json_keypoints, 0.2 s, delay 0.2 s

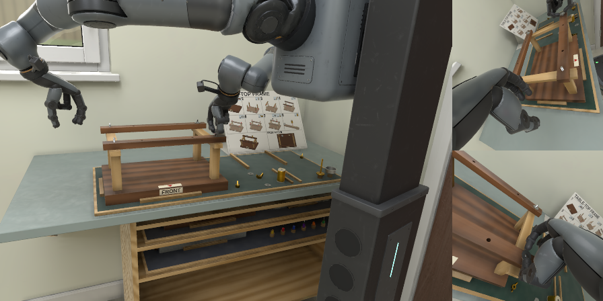R 367 110 192, -1 0 -100, 93 -37 -1, 7, tips 18 29 108, 25 61 109, 6 44 66, -13 41 58. L 516 503 239, -1 1 -100, -37 93 1, 45, tips 16 -16 124, 26 -77 125, 6 -77 124, -13 -41 66. Base. Camera -419 670 432, 76 -58 -29, -60 -80 4
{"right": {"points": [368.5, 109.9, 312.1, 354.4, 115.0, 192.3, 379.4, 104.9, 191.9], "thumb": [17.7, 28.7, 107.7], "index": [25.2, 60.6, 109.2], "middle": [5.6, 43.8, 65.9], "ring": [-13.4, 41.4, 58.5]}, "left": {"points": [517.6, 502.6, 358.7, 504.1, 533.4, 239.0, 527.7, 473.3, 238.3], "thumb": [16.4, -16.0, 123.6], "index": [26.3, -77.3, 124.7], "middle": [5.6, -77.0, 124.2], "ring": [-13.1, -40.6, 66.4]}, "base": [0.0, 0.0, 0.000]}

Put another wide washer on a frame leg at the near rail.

{"right": {"points": [368.3, 110.5, 308.8, 357.6, 114.3, 188.9, 376.2, 106.8, 188.6], "thumb": [18.4, 32.5, 106.2], "index": [25.2, 57.5, 107.6], "middle": [5.6, 43.8, 65.8], "ring": [-13.2, 41.4, 58.4]}, "left": {"points": [517.5, 502.6, 358.7, 503.9, 533.5, 239.1, 527.6, 473.2, 238.4], "thumb": [16.5, -15.3, 123.7], "index": [26.5, -77.3, 124.7], "ring": [-13.4, -40.7, 65.8]}}
